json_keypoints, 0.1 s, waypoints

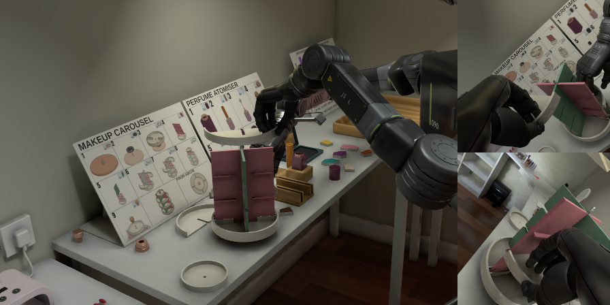R 485 -157 916, 20 19 -96, 65 71 27, 18, tips 15 30 124, 21 63 125, 3 63 125, -12 64 121, -27 66 109. L 495 27 1117, 13 -16 -98, -61 76 -21, 0, tips 15 -40 124, 21 -57 125, 4 -54 125, -13 -54 121, -28 -54 110. Base. Camera 708 1151 1524, -8 -92 -37, -99 11 -6
{"right": {"points": [461.0, -178.9, 1031.3, 472.6, -170.1, 910.7, 497.0, -143.3, 920.9], "thumb": [15.1, 30.5, 124.1], "index": [21.3, 63.4, 125.3], "middle": [3.5, 62.9, 124.7], "ring": [-12.3, 63.6, 121.4], "little": [-27.3, 65.7, 109.5]}, "left": {"points": [479.6, 46.2, 1234.4, 489.2, 35.1, 1114.8, 501.6, 19.5, 1119.0], "thumb": [15.5, -40.4, 124.4], "index": [20.7, -57.0, 124.9], "middle": [3.9, -54.5, 125.0], "ring": [-12.7, -54.2, 121.2], "little": [-27.8, -53.5, 109.6]}, "base": [0.0, 0.0, 0.000]}

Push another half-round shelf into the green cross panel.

{"right": {"points": [439.2, -205.0, 1046.0, 450.8, -196.2, 925.4, 475.3, -169.4, 935.6], "thumb": [15.0, 30.7, 124.1], "index": [21.3, 64.9, 125.0], "middle": [3.5, 62.5, 124.7], "ring": [-12.3, 63.7, 121.4], "little": [-27.2, 65.8, 109.5]}, "left": {"points": [479.4, 45.7, 1234.9, 488.7, 34.6, 1115.3, 500.9, 19.3, 1119.4], "thumb": [15.2, -56.5, 118.4], "index": [20.1, -45.9, 120.7], "middle": [4.8, -50.7, 123.3], "ring": [-12.1, -50.9, 119.7], "little": [-27.7, -53.5, 109.7]}, "base": [-0.2, 0.0, 0.000]}
